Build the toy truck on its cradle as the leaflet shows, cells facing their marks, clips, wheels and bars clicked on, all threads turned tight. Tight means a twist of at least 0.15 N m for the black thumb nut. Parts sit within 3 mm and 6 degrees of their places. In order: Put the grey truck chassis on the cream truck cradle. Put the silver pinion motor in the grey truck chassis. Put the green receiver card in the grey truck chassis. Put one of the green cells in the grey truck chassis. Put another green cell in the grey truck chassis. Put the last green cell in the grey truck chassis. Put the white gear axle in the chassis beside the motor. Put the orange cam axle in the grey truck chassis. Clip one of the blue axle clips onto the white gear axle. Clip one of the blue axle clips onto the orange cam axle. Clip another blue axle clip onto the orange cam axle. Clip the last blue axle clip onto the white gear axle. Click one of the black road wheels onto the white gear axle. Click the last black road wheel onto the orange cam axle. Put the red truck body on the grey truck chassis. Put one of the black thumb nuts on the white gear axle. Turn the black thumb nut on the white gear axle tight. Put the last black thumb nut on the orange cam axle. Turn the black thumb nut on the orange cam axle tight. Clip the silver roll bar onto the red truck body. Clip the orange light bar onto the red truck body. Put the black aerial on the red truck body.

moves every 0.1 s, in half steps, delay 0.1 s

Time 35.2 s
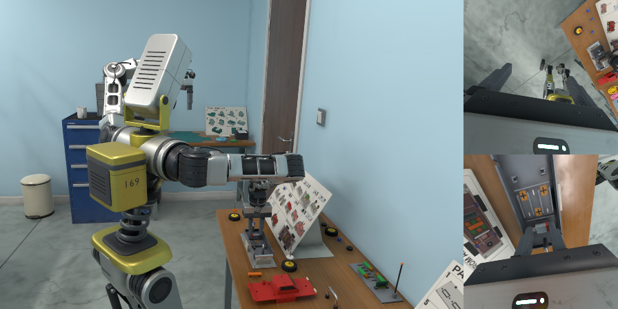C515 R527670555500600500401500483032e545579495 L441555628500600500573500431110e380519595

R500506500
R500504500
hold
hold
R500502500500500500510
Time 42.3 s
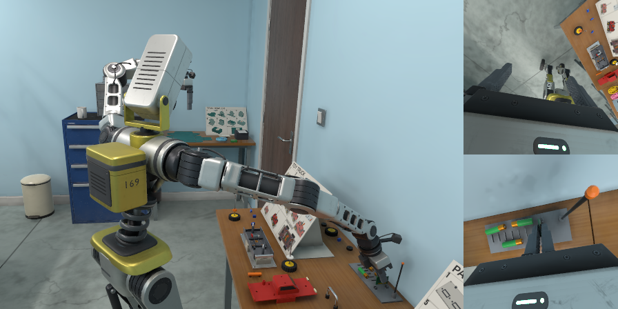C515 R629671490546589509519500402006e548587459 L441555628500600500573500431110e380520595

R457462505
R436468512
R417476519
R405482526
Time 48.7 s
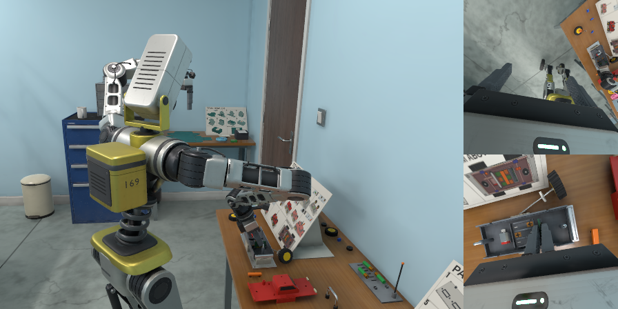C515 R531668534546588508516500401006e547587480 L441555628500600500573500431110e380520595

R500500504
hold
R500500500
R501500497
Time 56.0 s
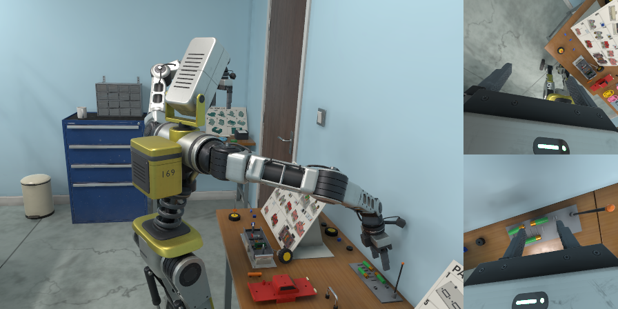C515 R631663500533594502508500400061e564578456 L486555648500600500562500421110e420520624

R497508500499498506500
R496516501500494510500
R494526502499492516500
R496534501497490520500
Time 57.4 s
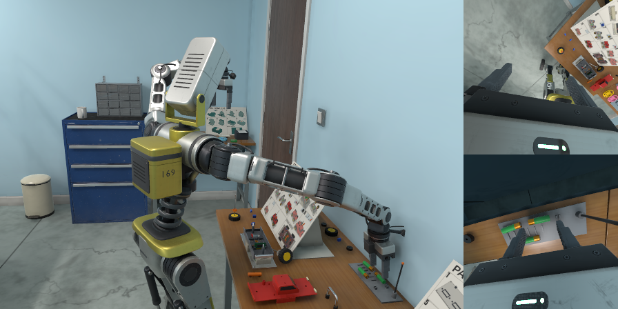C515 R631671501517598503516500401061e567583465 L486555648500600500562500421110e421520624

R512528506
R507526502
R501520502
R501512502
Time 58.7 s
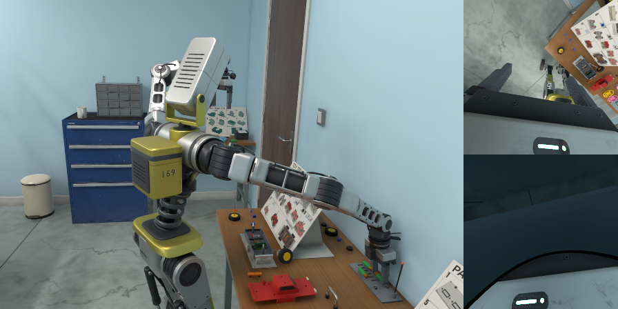C515 R633678502517598503516500401049e567589472 L486555648500600500562500421110e421520624

R500500500498500501490
hold
R500500500500500500500
hold
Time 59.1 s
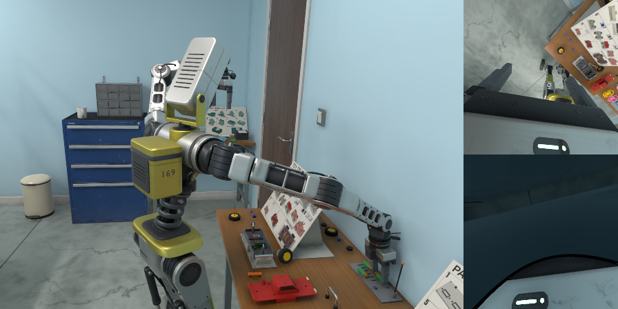C515 R633678502517599502516500401049e567589472 L486555648500600500562500421110e421520624

hold
hold
R500484500
R496464498
R483438498
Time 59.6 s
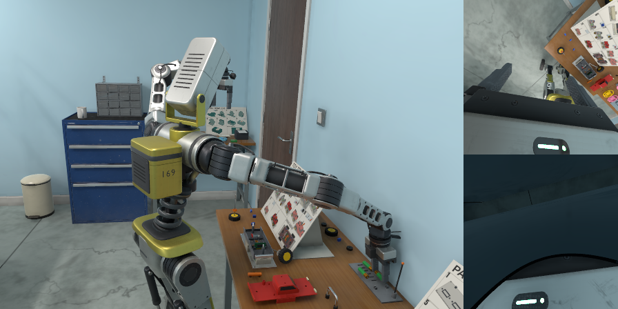C515 R633675502517598503516500401049e567588471 L486555648500600500562500421110e421520624

R472416496
R465404494
R461402494
R451404501
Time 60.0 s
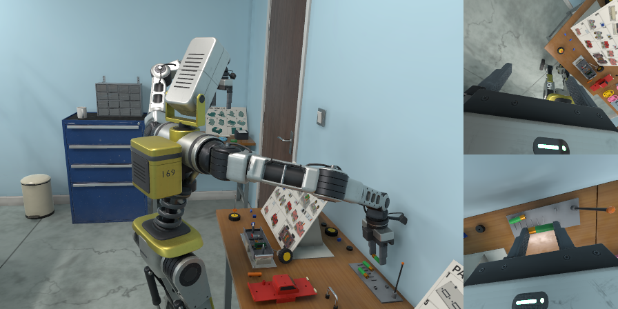C515 R627657501518598503516500401049e565578459 L486555648500600500562500421110e421520624

R442412509500500503500
R427426519499500506500e478474464
R414442529
R408460537499500506500
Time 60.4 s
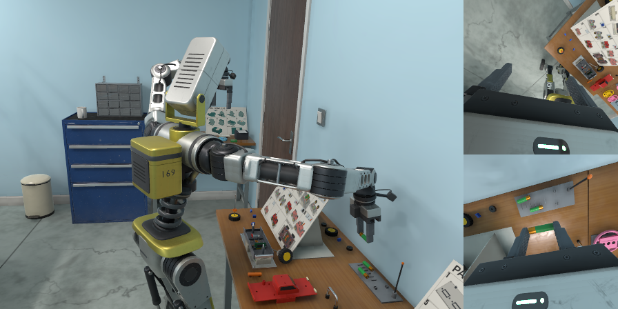C515 R612639504516599503516500401049e560571448 L486555648500600500562500421110e421519624

R404476542498500507500
R402488546499500508500
R401494549500500507500
R400500550500500507500
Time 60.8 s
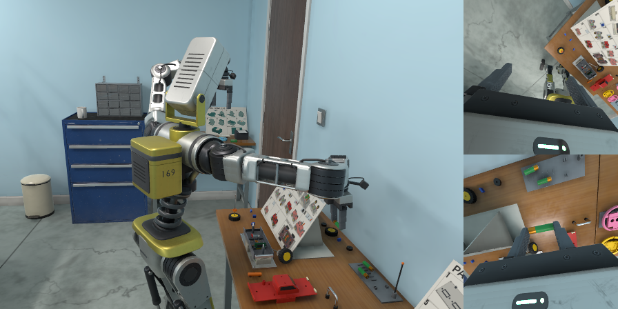C515 R591634513512599502516500401049e558570445 L486555648500600500562500421110e421519624

R400502550499500506500e516492528
R400500550498498507500e520484537
R403500550499498508500
R403500550500500507500
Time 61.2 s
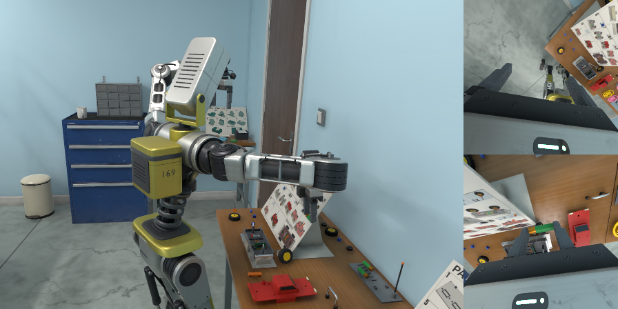C515 R572634522509600501517500401049e561568451 L486555648500600500562500421110e421520624

R401502549499500506500
R401510549499500506500
R406520548500500507500
R412538543500500507500e519508586
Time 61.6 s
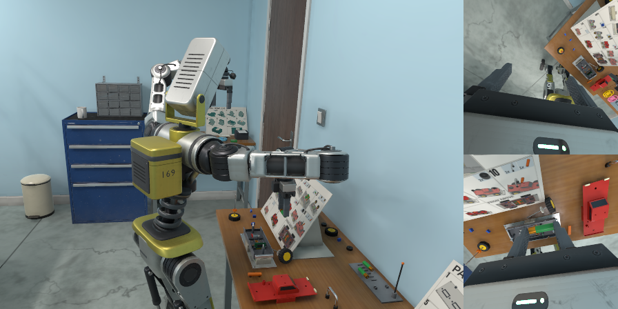C515 R547635535504600500517500401049e567567465 L486555648500600500562500421110e421520624

R420556540
R437576532501500504500
R455590524
R474590512
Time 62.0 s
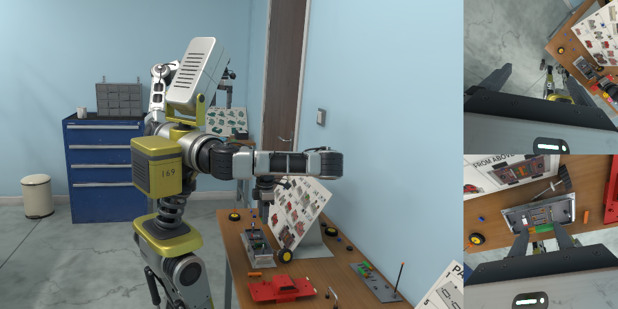C515 R531649542501600500517500401049e570572484 L486555648500600500562500421110e420519624

R489582506
R498560501
R500536500500500500500
R500516500
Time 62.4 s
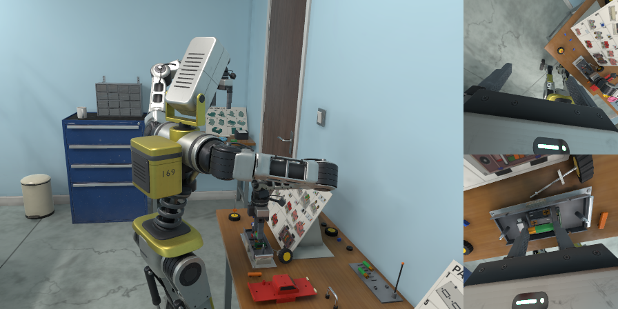C515 R529665544500600500517500401049e569583490 L486555648500600500562500421110e420519624

hold
hold
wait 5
R502504499
R502508499
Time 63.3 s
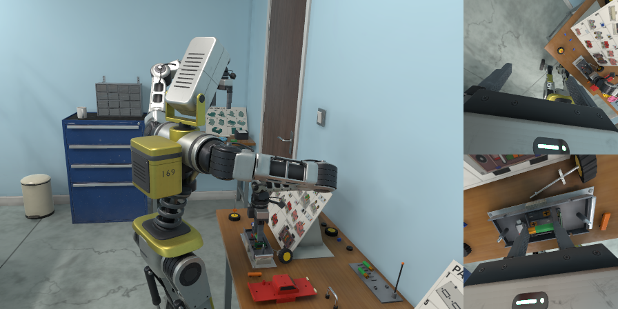C515 R529666544500600500517500401049e569584491 L486555648500600500562500421110e420519624

R500510500
R500508500
R500508500
R500510500
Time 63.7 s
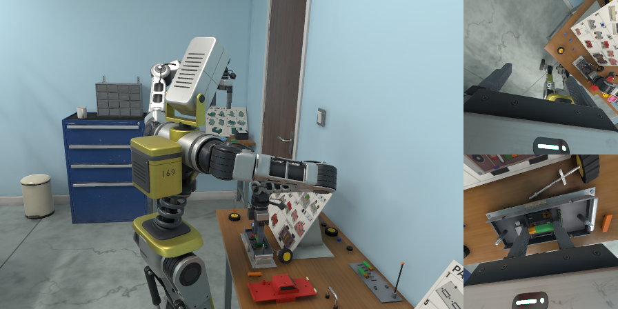C515 R529668543500600500517500401049e569585491 L486555648500600500562500421110e420519624

R500510500
R500508500
R500508500
R500508500
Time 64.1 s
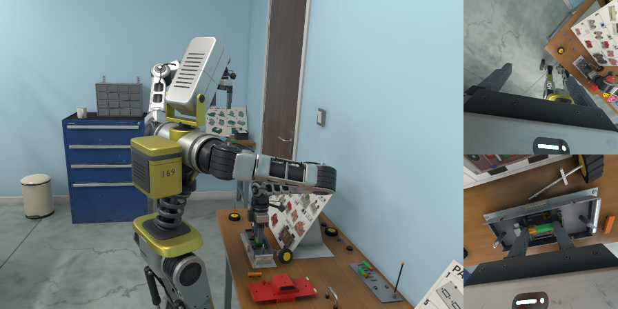C515 R529670543500600500517500401049e569586491 L486555648500600500562500421110e420519624

hold
hold
hold
R500500500500500500510
R500500500500500500503
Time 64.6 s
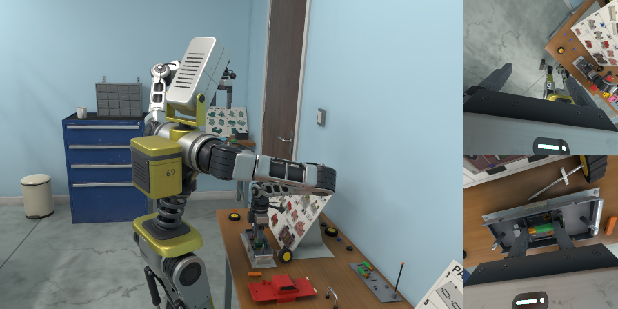C515 R529671543500600500517500401049e569587491 L486555648500600500562500421110e420519624

R500496500
R500490500
R500486500e502486503
R500482500
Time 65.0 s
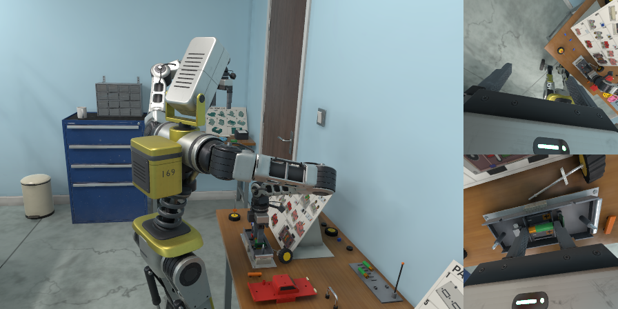C515 R529670543500600500517500401052e569586491 L486555648500600500562500421110e420519624

R500478500
R500478500
R501470502
R500456500
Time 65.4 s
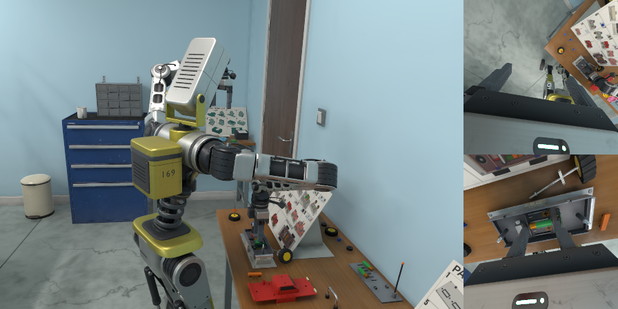C515 R529666543500600500517500401052e569583491 L486555648500600500562500421110e421520624

R503446498
R507444490
R521452472
R542462449500498500500
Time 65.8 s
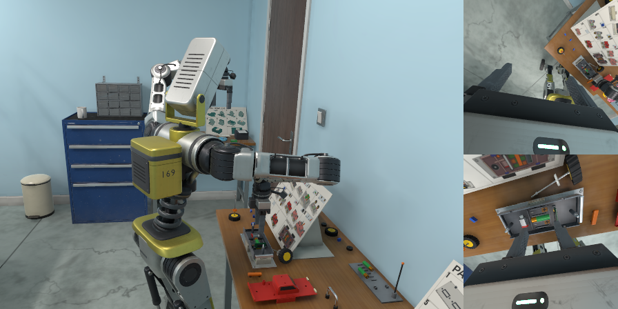C515 R530655542500600500517500401052e570577487 L486555648500600500562500421110e421520624

R557476433500498500503
R564488422
R570496423e465488389
R576500431
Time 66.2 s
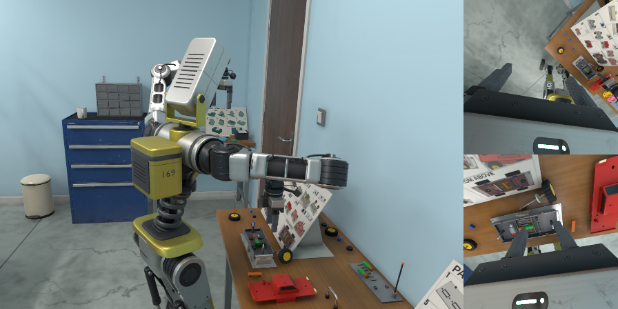C515 R541649529500600501518501402055e567573464 L486555648500600500562500421110e421520624

R584500442
R591500452498498501500
R598500461
R601500472
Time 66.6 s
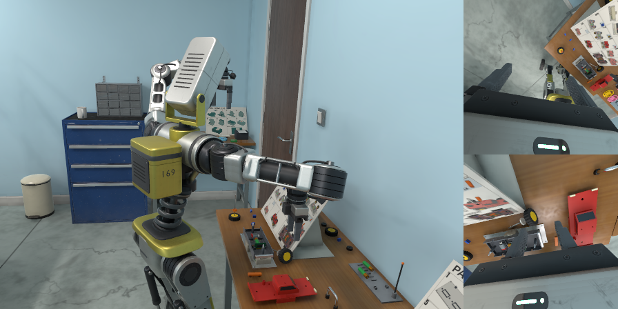C515 R560648515500600501518501402055e559572446 L486555648500600500562500421110e420519624

R602500479499500498503
R602500483499498498500
R603500488
R604502492
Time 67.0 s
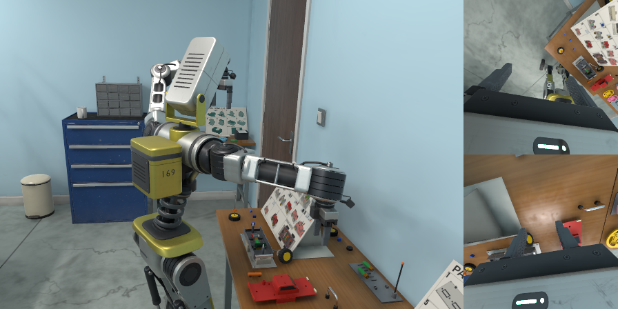C515 R583648510500600500519500402058e559572446 L486555648500600500562500421110e420519624

R602508493e524496545
R602518493500498500500e525500551
R598534494502498499503e527510560
R586554495500498497500e522524563
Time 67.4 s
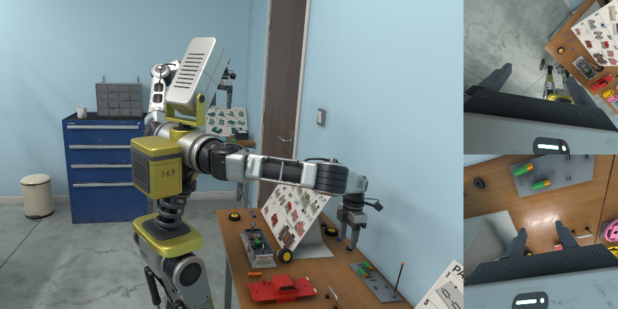C515 R606650508499600500520500402058e564572455 L486555648500600500562500421110e421520624

R566566495
R540574497
R520564500
R508544501499498498500
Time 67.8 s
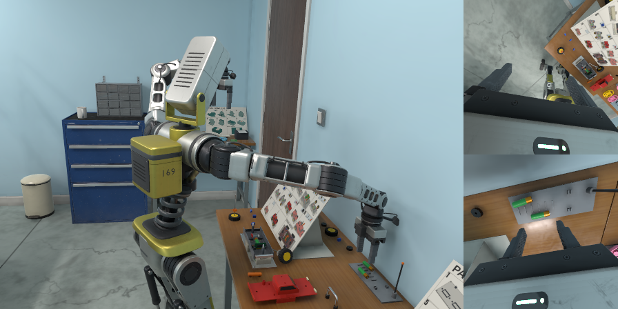C515 R620664508499600500521500402061e568579469 L486555648500600500562500421110e420519624

R503524500
R500510500
hold
hold
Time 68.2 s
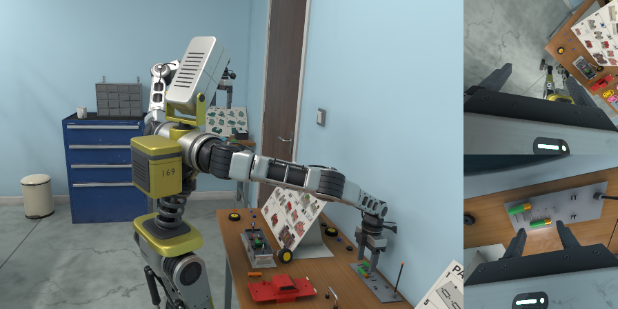C515 R622670508500600500521500402061e568583472 L486555648500600500562500421110e420519625

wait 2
R500508500
R500518500
R500526500
R500528500502502499500
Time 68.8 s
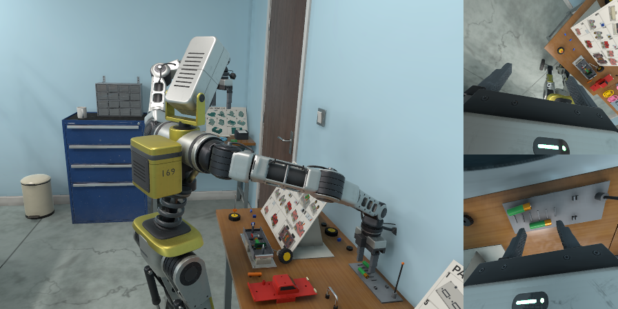C515 R621672508500600500521500402061e568584473 L486555648500600500562500421110e420519624

R498524501
R500516500
R500508500
hold
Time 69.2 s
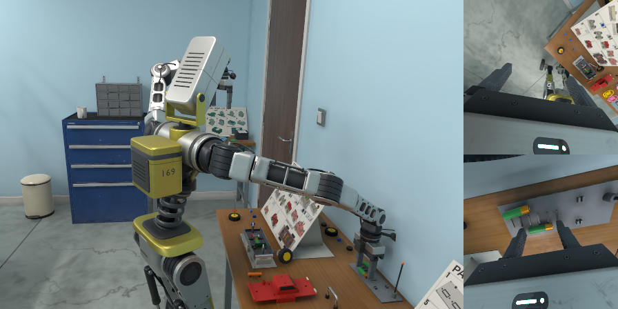C515 R621677508500600500521500402061e568587474 L486555648500600500562500421110e420519624

hold
R500500500500500500460
R500500500500500500460
R500500500500500500460
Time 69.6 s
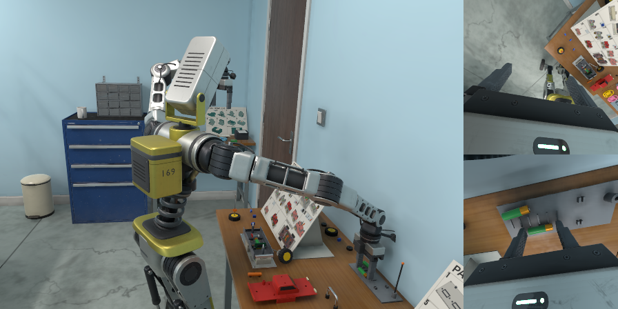C515 R621678508500600500521500402058e568587474 L486555648500600500562500421110e420519624

R500500500500500500490
R500500500500500500490
R500500500500500500490
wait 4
R500486500
R497468500
R489442498
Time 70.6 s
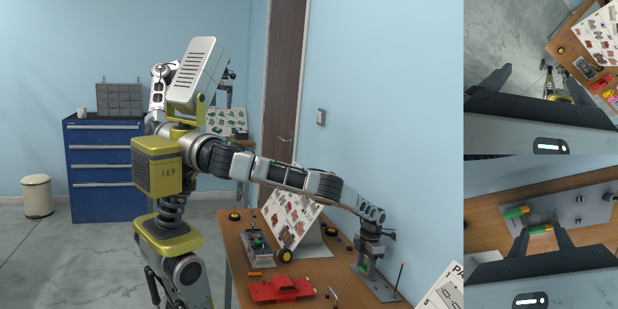C515 R621677508500600500521500402049e568587474 L486555648500600500562500421110e420519624

R479420496
R469410496500502503500
R459412498500502503500
R440424503
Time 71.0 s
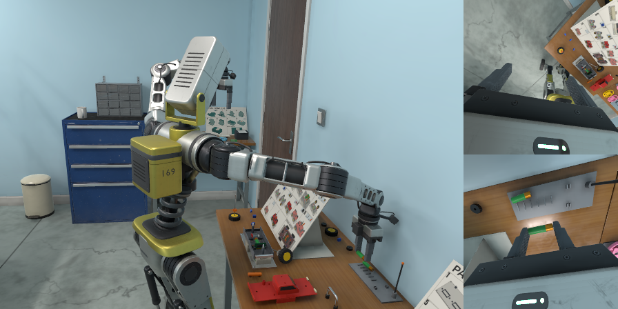C515 R616658507500600500520500402049e567577464 L486555648500600500562500421110e420519625

R422440506
R409458508500502503500
R401472511
R399484515
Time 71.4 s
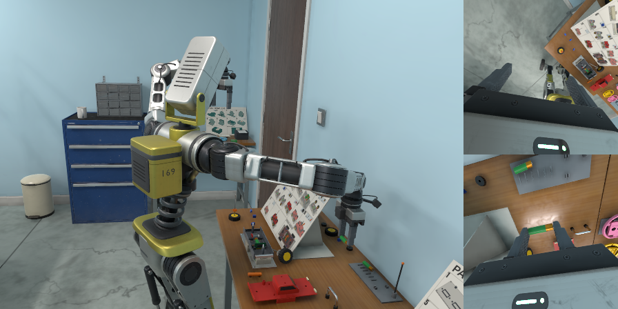C515 R601647508500600500519500402049e562572451 L486555648500600500562500421110e420519625

R399492518500502500500
R401496524e493494490 Le500502500
R404500532
R406506541
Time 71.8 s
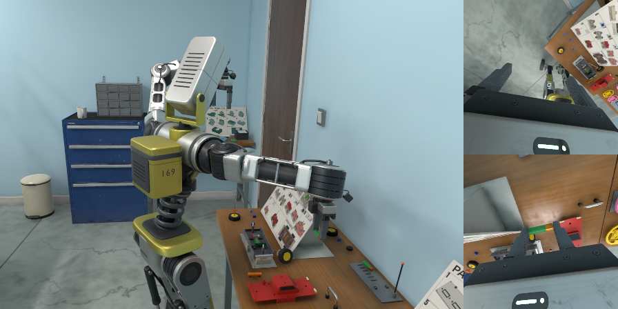C515 R579644512501600500518500402049e558571445 L486555648500600500562500421110e420519624

R407510547500502503500
R415514553
R420518560e534496572
R423524565
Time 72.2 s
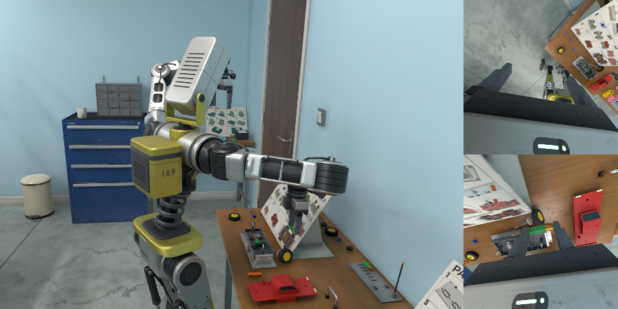C515 R556647524500600500517500401049e563571453 L486555648500600500562500421110e420519625

R427526567
R429536565
R435546561
R450554547
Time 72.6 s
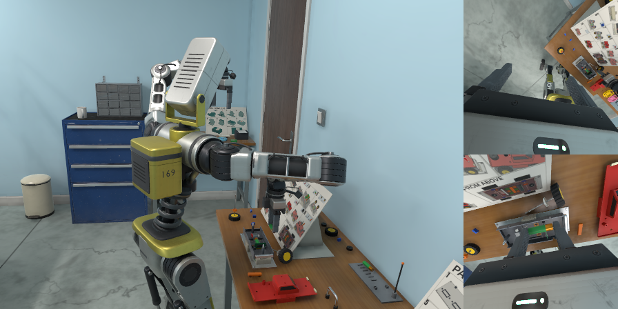C515 R540654538500600500517500401049e569573475 L486555648500600500562500421110e421520624

R467556532
R484546515e498522534
R495530504
R500514500
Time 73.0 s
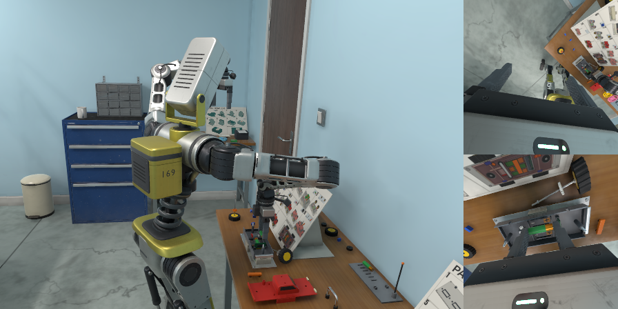C515 R533664544499600500517500401049e570580489 L486555648500600500562500421110e421520624

hold
hold
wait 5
R500502503
R500506503
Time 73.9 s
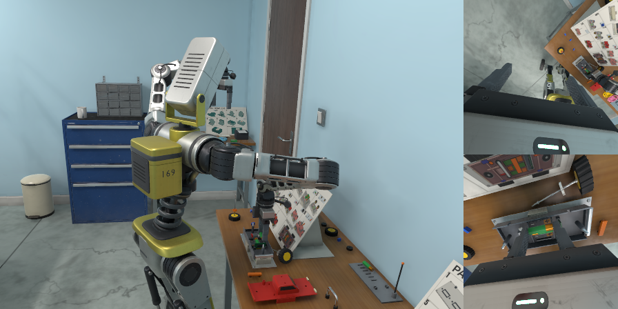C515 R533666544499600500517500401049e570581489 L486555648500600500562500421110e421520624

R500508503
R500508500
R500508500
R500508500
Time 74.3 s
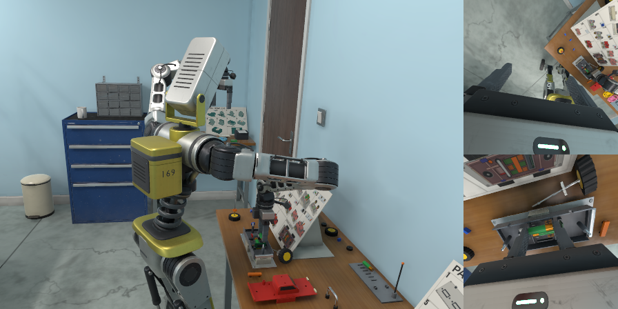C515 R533667544499600500517500401049e570582490 L486555648500600500562500421110e421520624

R500508500
R500508500
R500510500
R500510500
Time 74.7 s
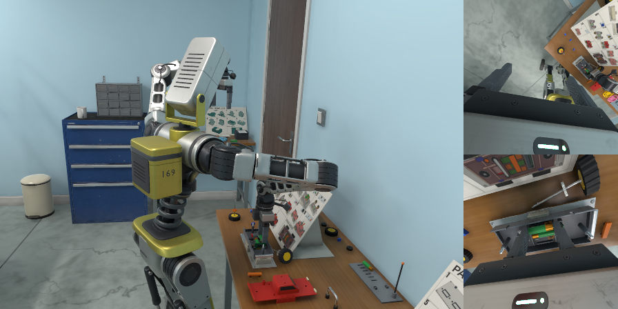C515 R533669544499600500517500401049e569583490 L486555648500600500562500421110e421520624

R500508503
R500506503
hold
hold
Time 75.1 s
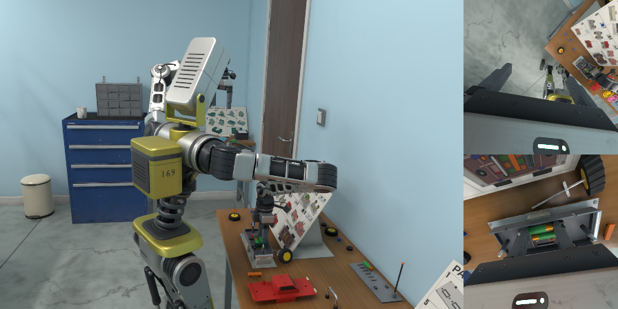C515 R533671545500600500517500401049e569584491 L486555648500600500562500421110e421520624

hold
hold
R500500500500502500510
R500500500500502500503
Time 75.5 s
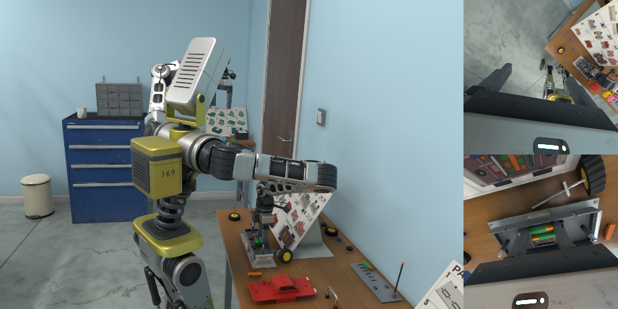C515 R533671545499600500517500401049e569584491 L486555648500600500562500421110e421520624

R500496500500500500500
R499490498
R500484500
R500482500
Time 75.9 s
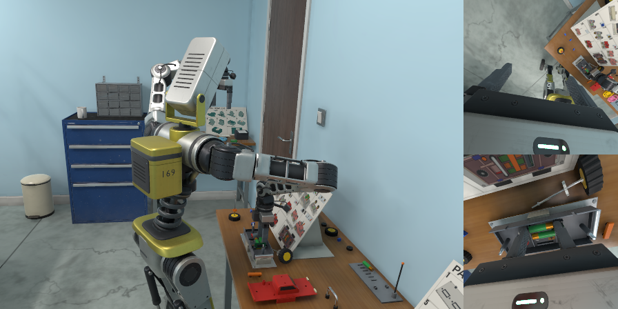C515 R533670545499600500516500401052e569584490 L486555648500600500562500421110e421520624

R500480500
R500478500
R500466500
R501448502500498497500
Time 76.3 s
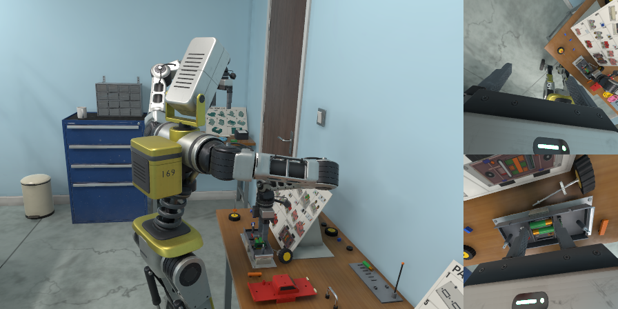C515 R533665545499600500516500401052e570581489 L486555648500600500562500421110e421520624

R504430499
R506414498500498497500
R519410488500498497503
R542414476499498496500e495446444
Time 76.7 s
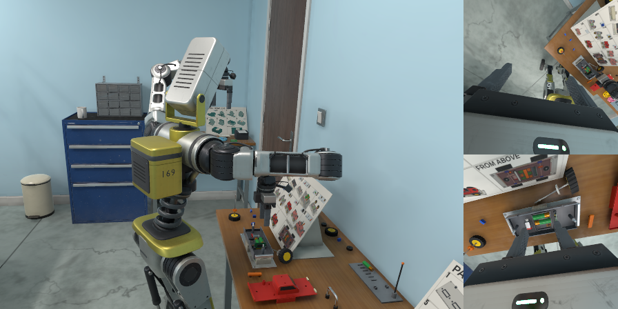C515 R535648544502600501518501402052e570573486 L486555648500600500562500421110e421520624

R562424466501498494500
R573436458501496494500
R580446453500496493500
R584452452500496493500
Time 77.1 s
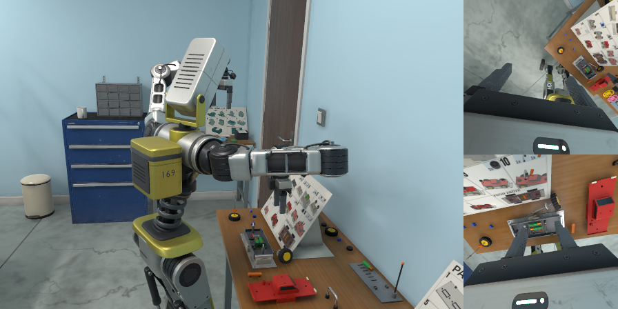C515 R549632536506600502520501402055e568564470 L486555648500600500562500421110e421520624

R589458451499496496504
R590460450501496494500
R590464450500496493500e474498445
R591472452500498493500
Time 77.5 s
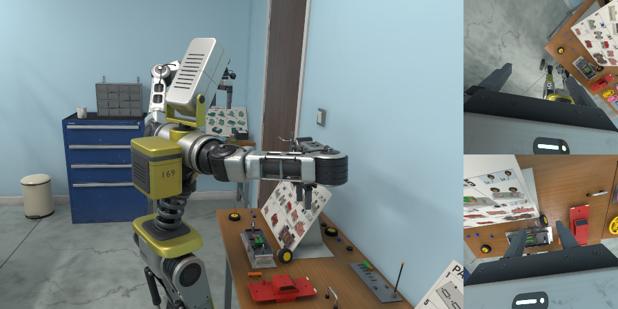C515 R569622525510599503523501403059e562565453 L486555648500600500562500421110e421520624

R595486457501498494500
R598506461501496494500
R597528470501496494503
R589550479501498494500
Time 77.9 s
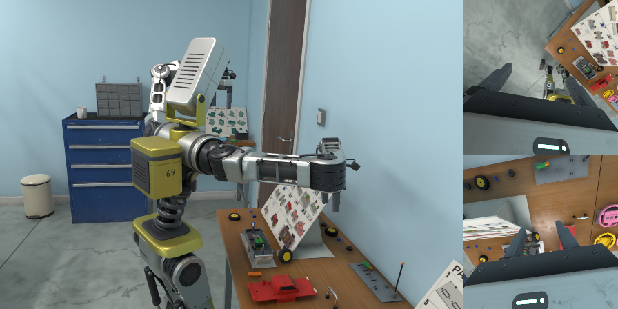C515 R590621516514599504526500403059e558566446 L486555648500600500562500421110e421520624

R579568489
R569582499499500496500
R559592506e523512540
R554594509
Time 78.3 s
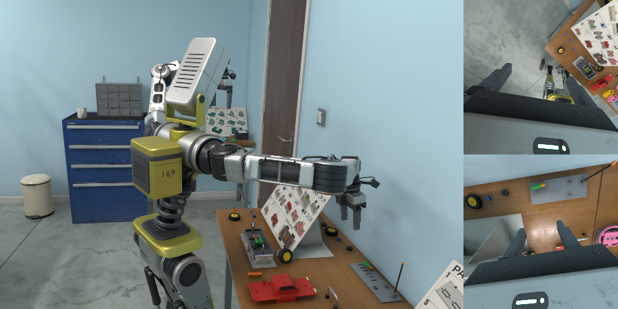C515 R607637514516599504526500404062e561569450 L486555648500600500562500421110e421520624

R553594511
R553596511
R548592511
R544582512
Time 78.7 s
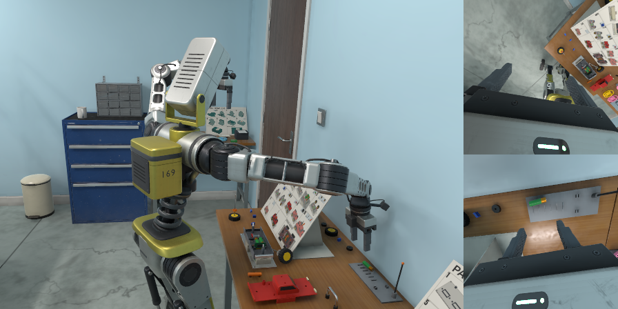C515 R619657515516599504526499403062e566574461 L486555648500600500562500421110e421520624

R534564509
R520544507
R509526506
R505510504
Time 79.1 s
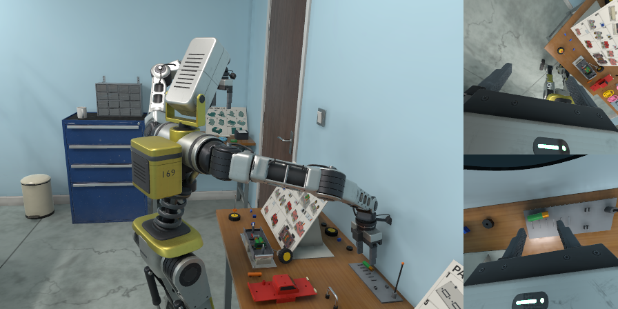C515 R625670517516599504526499404062e568582471 L486555648500600500562500421110e421520624

hold
hold
R498500501
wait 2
R508508504502498499500
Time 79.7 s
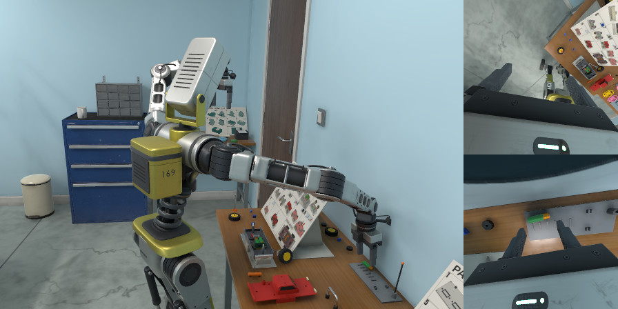C515 R626670517517599504526500404062e568583472 L486555648500600500562500421110e421520624

R515516506
R515524506500498500500
R509528506
R504526502
